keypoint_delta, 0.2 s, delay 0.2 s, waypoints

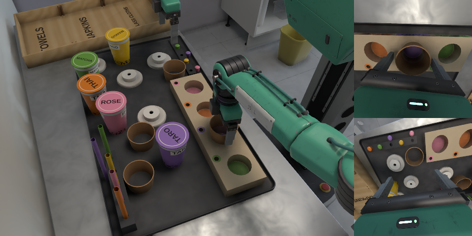R -34 559 857, 0 100 0, 35 0 -94, 110. L 131 683 547, 1 100 0, 20 0 -98, 99. Camera 1516, 0 76 65, 100 1 0

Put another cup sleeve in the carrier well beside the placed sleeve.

R500500500501500500501499499 L463452500497499501497499501
